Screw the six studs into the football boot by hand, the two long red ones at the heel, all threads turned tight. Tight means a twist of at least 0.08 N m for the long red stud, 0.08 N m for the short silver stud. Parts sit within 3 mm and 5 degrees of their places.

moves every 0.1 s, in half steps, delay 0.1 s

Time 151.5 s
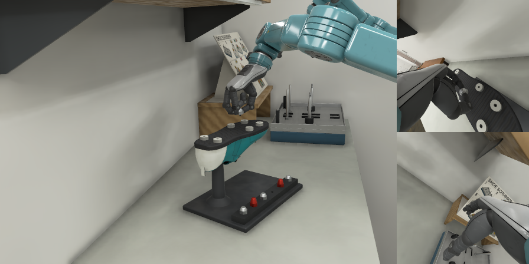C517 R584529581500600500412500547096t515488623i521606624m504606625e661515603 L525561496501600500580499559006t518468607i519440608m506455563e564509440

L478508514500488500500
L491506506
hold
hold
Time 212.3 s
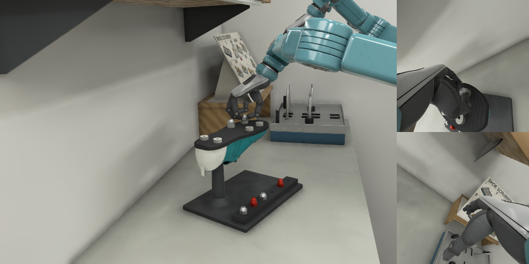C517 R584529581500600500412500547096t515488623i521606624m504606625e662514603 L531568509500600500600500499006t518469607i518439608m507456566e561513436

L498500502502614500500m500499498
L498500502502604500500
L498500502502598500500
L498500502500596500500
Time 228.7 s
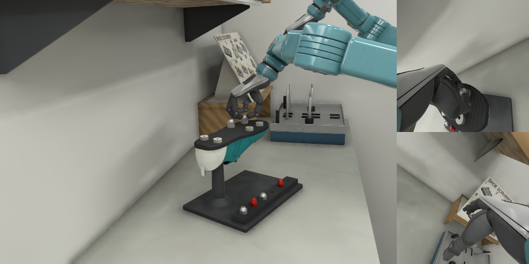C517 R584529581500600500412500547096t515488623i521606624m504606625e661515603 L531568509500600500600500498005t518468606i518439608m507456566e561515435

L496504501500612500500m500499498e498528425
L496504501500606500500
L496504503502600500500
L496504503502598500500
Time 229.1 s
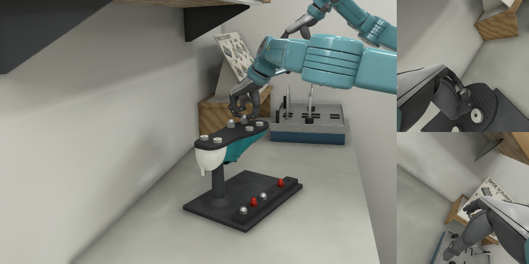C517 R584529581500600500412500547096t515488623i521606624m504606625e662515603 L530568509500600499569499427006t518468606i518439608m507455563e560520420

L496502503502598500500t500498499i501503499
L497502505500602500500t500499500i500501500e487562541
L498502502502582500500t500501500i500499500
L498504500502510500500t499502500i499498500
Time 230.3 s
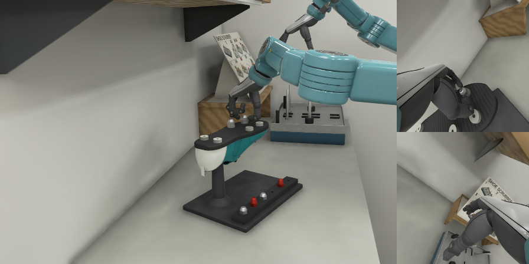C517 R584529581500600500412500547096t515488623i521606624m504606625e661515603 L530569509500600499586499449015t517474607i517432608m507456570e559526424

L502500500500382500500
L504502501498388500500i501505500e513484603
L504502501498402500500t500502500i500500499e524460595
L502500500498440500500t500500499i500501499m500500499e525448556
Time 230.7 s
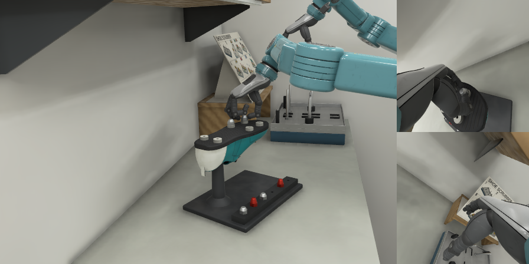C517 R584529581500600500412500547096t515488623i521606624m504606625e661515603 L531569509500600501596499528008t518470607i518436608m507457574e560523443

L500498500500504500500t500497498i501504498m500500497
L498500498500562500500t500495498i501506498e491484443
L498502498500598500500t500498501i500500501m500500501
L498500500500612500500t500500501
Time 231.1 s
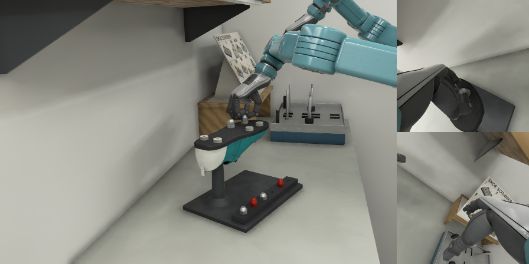C517 R584529581500600500412500547096t515488623i521606624m504606625e662514603 L531569509500600500594500534006t518469605i519439607m507457572e562516445

L498500500500618498500t500498500i500501500m500500501
L496502501502616498500t500496498i501505498m500500497
L496500501502612500500
L496500503502608500500t500495498m500500497
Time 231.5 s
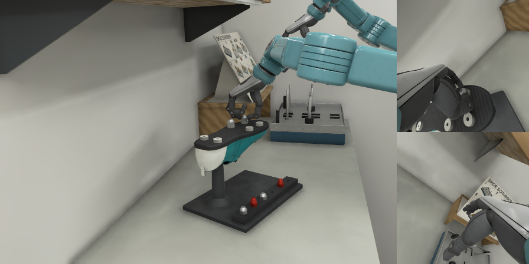C517 R584529581500600500412500547096t515488623i521606624m504606625e662515603 L530569509501600499589499455006t518469606i518438608m507457573e560520425

L496500503502604500500t500494498i501506498m500500497
L496500503502600500500t500495498i500505498e495530497
L496500503502598500500t500498499i500502499m500500499
L498500502502592500500t500501500i500499500m500500502
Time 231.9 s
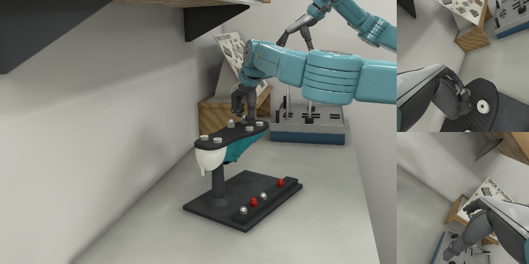C517 R584529581500600500412500547096t515488623i521606624m504606625e662515603 L530569509500600499535499406006t518469606i519439608m507457569e559526419

L498500502502536500500i500498500
L498500500502462500500t500502500i500497500
L500500498500416500500t499503501i500497500e509464470
L502500498500404500500t499505500i500496500
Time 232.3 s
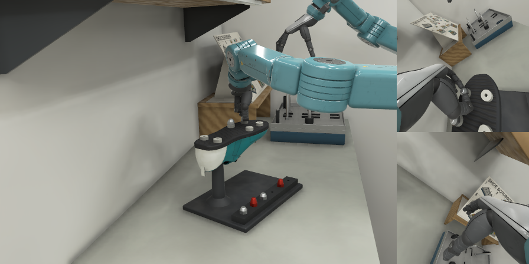C517 R584529581500600500412500547096t515488623i521606624m504606625e661515603 L530569510500600499512499401008t518470607i518437608m507457571e559529421

L502500500500402500500t499503500i499496500m500500501
L502500500502398500500m500500502e500480522
L500500498502392500500m500500503
L500500500502386500500
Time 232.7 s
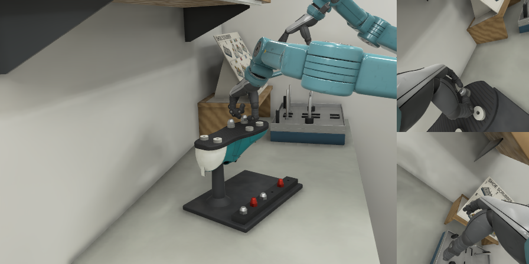C517 R584529581500600500412500547096t515488623i521606624m504606625e661515603 L530569509500600499573499432014t517474607i518432608m507457572e560522420

L502496502500384500500t500496500i500504500
L504498499498382500500t500495499i500505500
L502500500498386500500e512492606
L502502500498400500500t500497500i500505500e518488596
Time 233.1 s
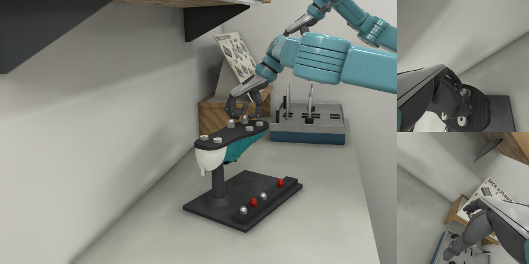C517 R584529581500600500412500547096t515488623i521606624m504606625e661515603 L530568509500600500600500506010t517471607i517435608m507457574e560519437

L502502502500432500500t500501500i500501500e519480568
L502502500500490500500t501499499i501502499m500500498
L500502498500544500500t501497498i501503498m500500497
L498500498500582498500t500498499i500502499m500500497
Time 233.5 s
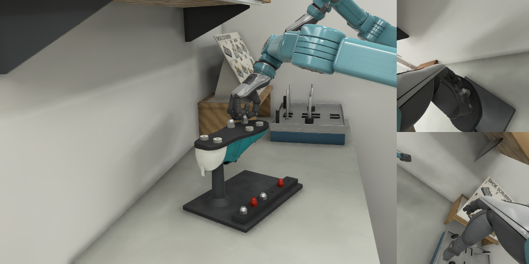C517 R584529581500600500412500547096t515488623i521606624m504606625e661515603 L531569509500600500587500550008t517470606i518438608m507457573e563516449

L498500500500600498500t500496499i500504499m500500497
L496500501500608500500m500500497
L496500501502604500500t500496498i501505498m500500497
L496500501502590500500t500495498m500500497
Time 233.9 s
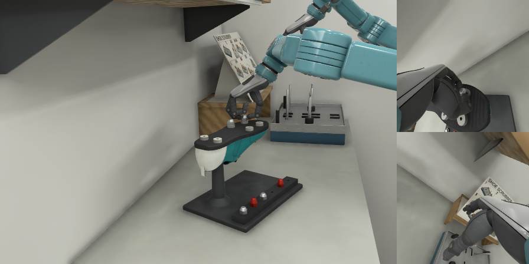C517 R584529581500600500412500547096t515488623i521606624m504606625e661515603 L530569509500600499599500486006t518469606i518439607m507457569e560518432

L498500500502560500500t500497499i500503499m500500499
L498500500500506500500t500499500i500501500m500500501e501498494
L500500500500454500500t500501500i500499500m500500502e502482530
L500502500500416500500t500502500i500498500
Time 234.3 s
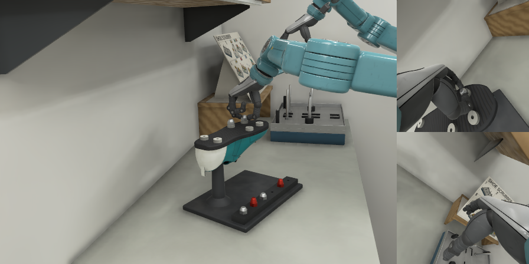C517 R584529581500600500412500547096t515488623i521606624m504606625e661515603 L530569509500600500586500449006t518469607i518439607m507457567e560521423

L502502502500400500500t500503500i500497500
L502502502500394500500t500504500i500497500e507488594
L502500502500396500500t500496500i500503501m499500506
L502500500498410500500t500497499i500502500m499500505e516494586
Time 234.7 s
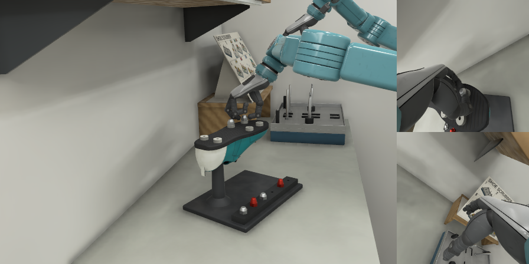C517 R584529581500600500412500547096t515488623i521606624m504606625e661515603 L530569509501600501599499512010t518472607i518436607m507457569e561517438

L504500499498432500500t500499500i500501500e518486566
L502500500498464500500t500500499i500501499
Lt500498499i500504499
L500500500500500500500t500495498i501506498m500500497
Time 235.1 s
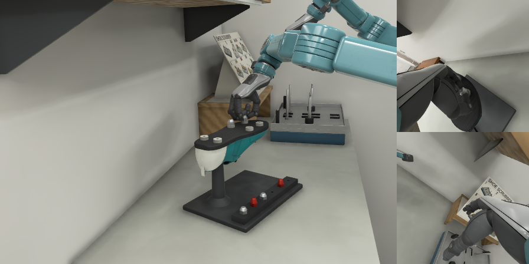C517 R584529581500600500412500547096t515488623i521606624m504606625e661515603 L531569509500600500581500558008t518470606i518437608m506457574e564515452

hold
Lt500495498m501500497
L498500500500524500500t501491496i502508496m501500497
L498500500500554500500t501487494i502512493m500500497
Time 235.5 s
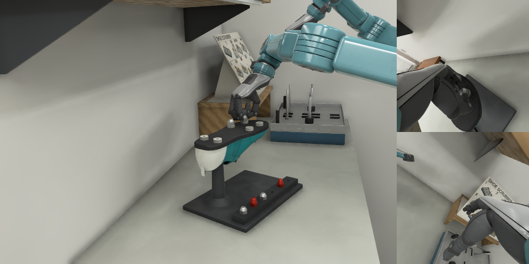C517 R584529581500600500412500547096t515488623i521606624m504606625e661515603 L531569509500600500581500558005t518469606i518440607m506457571e564515452

L498500500500576500500m500500497e489490431
L498500500500582500500t502486493i502514493m500500497
L498500498500582500500m500500497
L496500501500580500500t502487493m500500497
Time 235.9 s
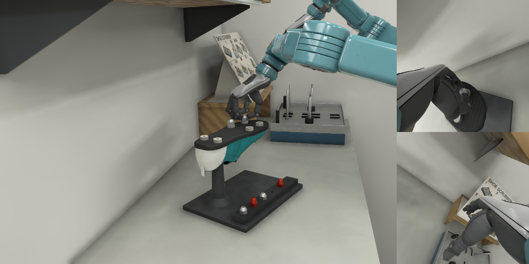C517 R584529581500600500412500547096t515488623i521606624m504606625e661515603 L531569509500600500599500515005t517468606i518439608m507457567e562514440

L496502501500574500500t502487493i503513493m500499498e496512438
L498502500502566500500t502488494i503512494m500499498
L498502500502558500500t501489494i502511494
L498502502500552500500t501490495m500499499
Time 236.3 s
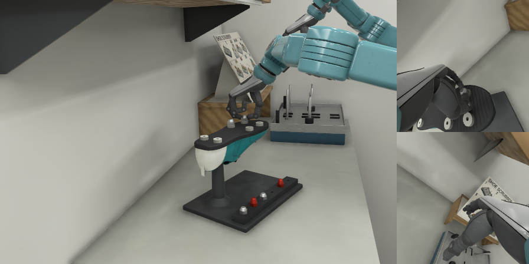C517 R584529581500600500412500547096t515488623i521606624m504606625e661515603 L530569509500600500593500463005t518468607i520440608m507456564e561517426

L498502502500546500500i500510494
L498502502500542500500t500490495
L498502502500536500500e501506484
L498502502500530500500t499491495
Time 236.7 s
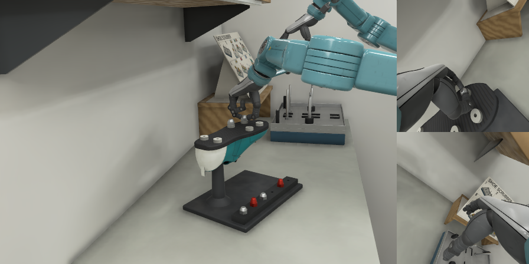C517 R584529581500600500412500547096t515488623i521606624m504606625e661515603 L530568509500600500575500434006t520468607i518439608m506455563e560520420

L498502502500518500500
L500502502500508500500t497490495
hold
hold
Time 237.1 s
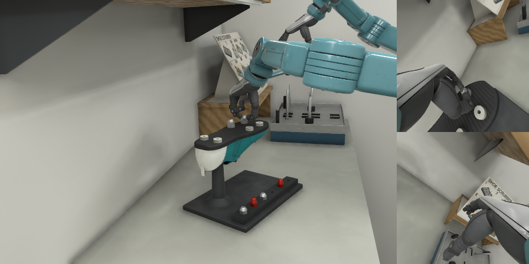C517 R584529581500600500412500547096t515488623i521606624m504606625e661515603 L530568509500600501565501424006t521469607i518439608m506455563e560521419

Lt497493497i501507497
Lt499498499i500502499
Lt500501500i500499500
Lt500502500i500498500
Lt501503500i500498500
Lt500503500i499497500
Lt499505500i499494499m500501503
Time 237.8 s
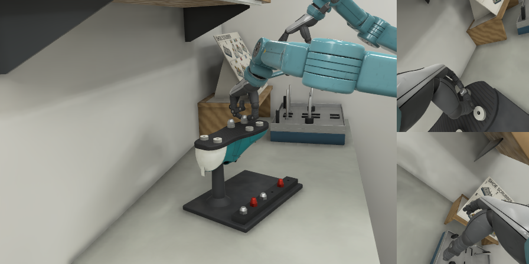C517 R584529581500600500412500547096t515488623i521606624m504606625e661515603 L530569509500600500565500424010t521471607i518437609m506455563e560521419

Lt497503500m500501507
Lm500502507
Lt497500500i500499500m500501507
Lm500500505
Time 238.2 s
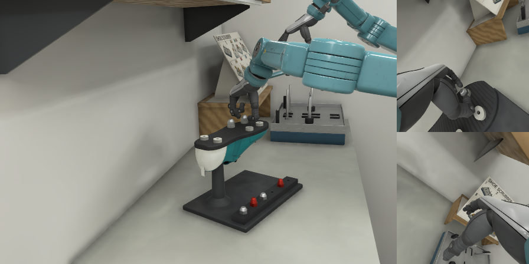C517 R584529581500600500412500547096t515488623i521606624m504606625e661515603 L530569509500600500565500424015t519475607i517432608m506457570e560521419

hold
hold
L500492500t500499500i500501500m500500501
L500480500t500503500i500498500
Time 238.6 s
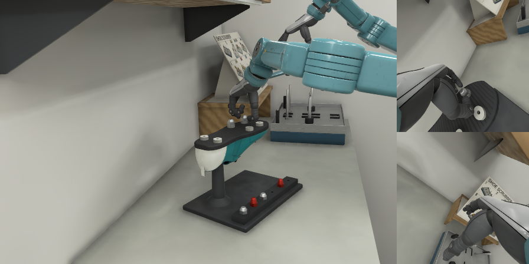C517 R584529581500600500412500547096t515488623i521606624m504606625e661515603 L530569509500600500565500424015t517475607i517432608m506457574e560521419

L502466498i500497500
L504458491t499503500
L519466470500496500500
L534480445500492500500
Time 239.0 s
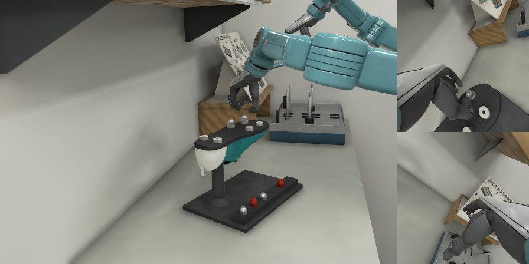C517 R584529581500600500412500547096t515488623i521606624m504606625e661515603 L531562508500600500565500424019t517477607i517429608m506457574e561519418

L545492424500486500500e523490428
L551498415500482498500
L555500412498478498500
L551506413498474498500
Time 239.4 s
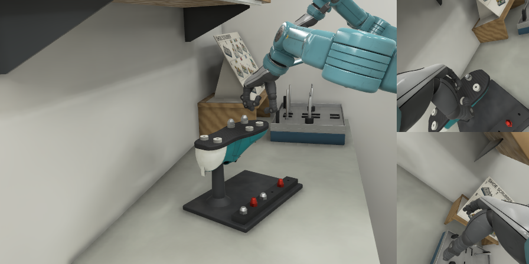C517 R584529581500600500412500547096t515488623i521606624m504606625e661515603 L540560492500600501573501432020t516477607i517429608m506457574e565517404

L541522415500472498500
L530544419500470498500
L508568435498470500500
L489584453498470500500t501497500i500503500
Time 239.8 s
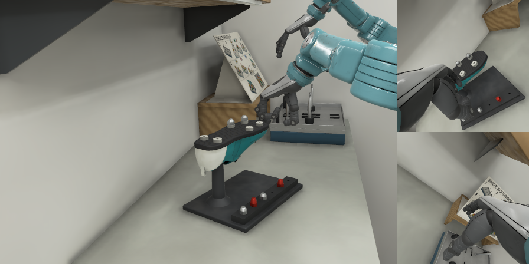C517 R584529581500600500412500547096t515488623i521606624m504606625e661515603 L548566475500600501585501448020t516478607i517429608m506457574e572522389

L478594468498470498500t500497499i500502499e500528492
L473596475500468498500t501493498i501507498m500500498
L470596481500470500500t500500499i500501500m500499500
L469596487500472500500t501496499i501505499m500500499
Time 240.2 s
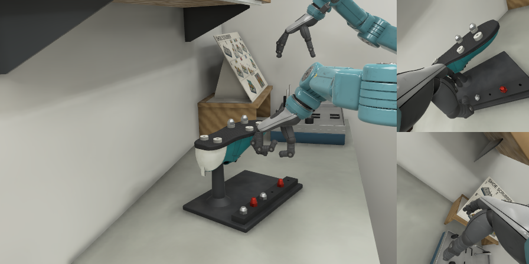C517 R584529581500600500412500547096t515488623i521606624m504606625e661515603 L543585468501600500595500468013t517473606i518433607m506457573e573528387

L473586497500476500500t500502501i500499501m500500501
L480570502500478502500t500499500i500503499
L487546505500482502500t500501501i499498501e482512532
L493528503500486500500e486504525
